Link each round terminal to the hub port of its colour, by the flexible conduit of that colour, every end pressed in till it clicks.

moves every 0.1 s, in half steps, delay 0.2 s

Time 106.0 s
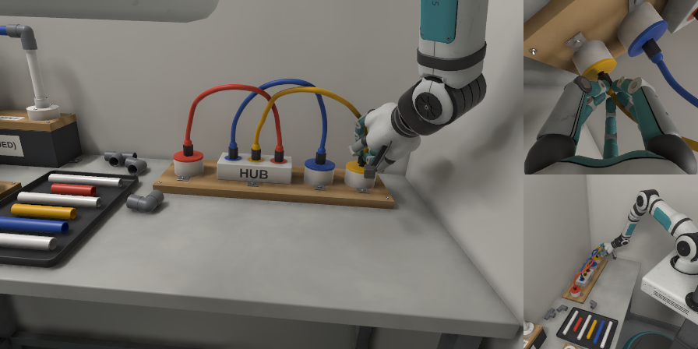C523 R555555420488559580495419559019t500484646i515495647m510515647r490515647l484495647e524430335

R496502497476500496500
R495502498467500496500
R495504498463500496500m477493488r524491487
R496508497462500494500
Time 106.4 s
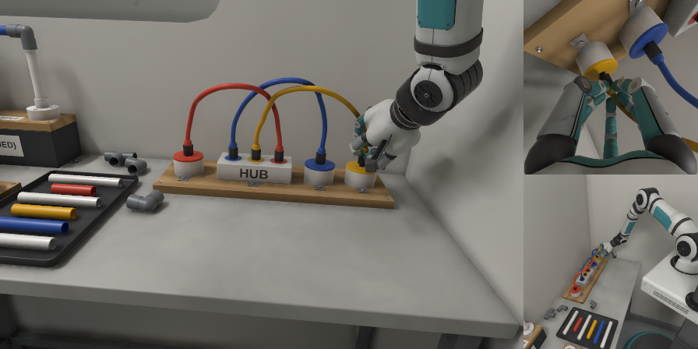C523 R555555420489567573493426567019t500484646i515495647m510515647r490515647l484495647e522428336

R496510497463500493500m477492488
R496514495466500494500m477492487r524490486
R495518494469500495500m477491487r524489486
R494524492476500496500
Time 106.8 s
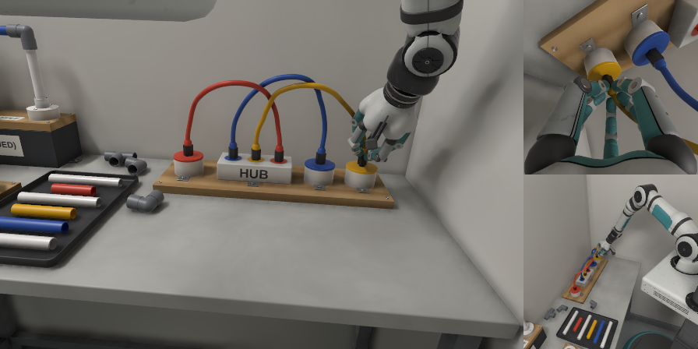C523 R555554420493583555490445583019t500484646i515495647m510515647r490515647l484495647e517423339

R497530493488498499500
R496530491494494501500m477491488
R495534489496490500500r524489487
R495536489494488501500
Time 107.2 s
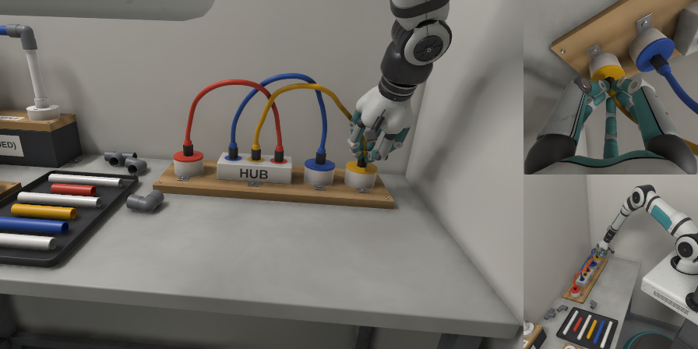C523 R555556420495589545487454588018t500484646i515495647m509514646r491514646l484495647e515423341

R495536489495488503500
hold
hold
hold
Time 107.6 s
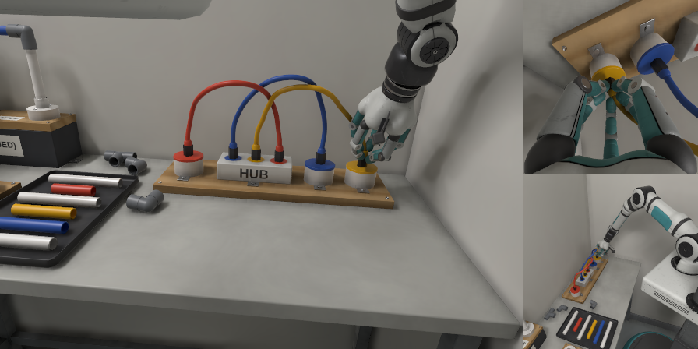C523 R555556420491589546480454586018t500484646i515495647m509514646r491514646l484495647e516425341

R495524494t500497500i504499500m480493489r521491488l497499500
R498514496t500493500i507498500m482497490r519495489l494498500
R499512498t500490500i510497500m485501491r516499490l491497500
R498508496m486503492r514501491l492498500
R497506495m487503494r513501493
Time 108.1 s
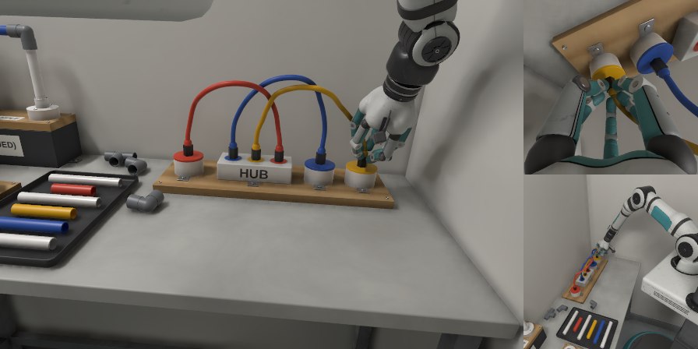C523 R556556420491589545480454587020t500481646i518494647m510514646r491514646l482494647e516425341

R497502495m487503495r512501494
R498498492m488503496r511501496
R500494487m488503497r510501497
R504488476m489503498r510500497
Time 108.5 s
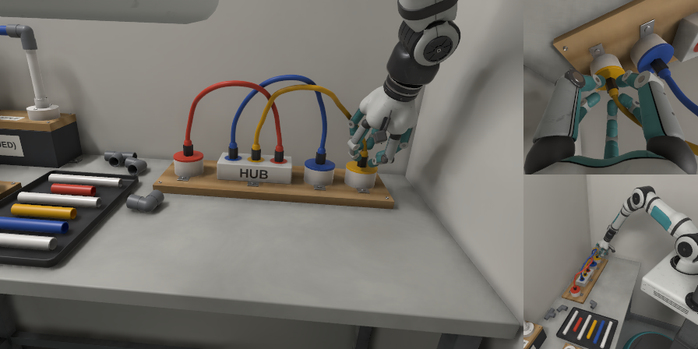C523 R556556420490589544480455587030t500473646i525492647m511518643r490518643l475492647e516425341

R506482462t500497500i502499500m491504498r508501498l498499500
R510474442t500494500i506498500m495505498r505503498l494498500
R512466423t500491501i509497500m498505497r502502497l491497500
R509468412t500490500i511497500m506508499r490506500l490497500
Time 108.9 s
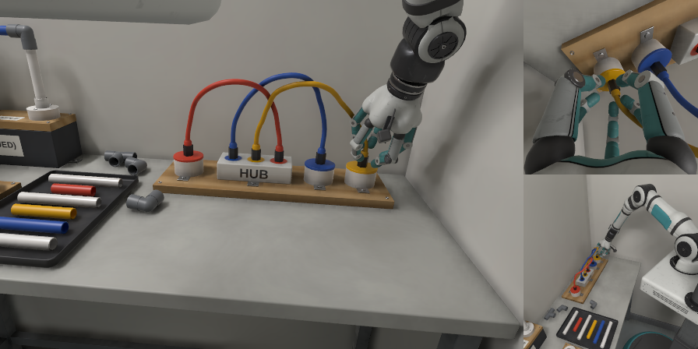C523 R556555415491590543480456588044t500472646i526491647m511528647r489528647l473491647e517419337

R504482410t500490500i511497500m515508502r488511502l489497500
R502488411t500493500m514505503r485507503
R500486411m511502502
R501486418
